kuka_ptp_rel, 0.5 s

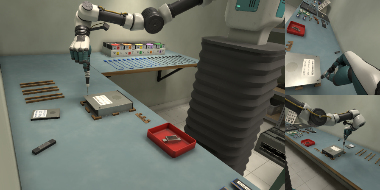R joints 45 32 49 65 -88 -68, 558 -400 966, 0 15 -99, 62 78 12, 2, tips 22 36 125, 15 62 125, 6 43 66, -9 41 58, -20 38 54. Torso joints 456. Base. Camera 968 363 1226, -65 -65 -40, -73 67 9

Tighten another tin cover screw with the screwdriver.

PTP_REL {A1 -2.12, A2 0.41, A3 2.55, A4 0.56, A5 1.88, A6 2.75}
GRIP(0.0)
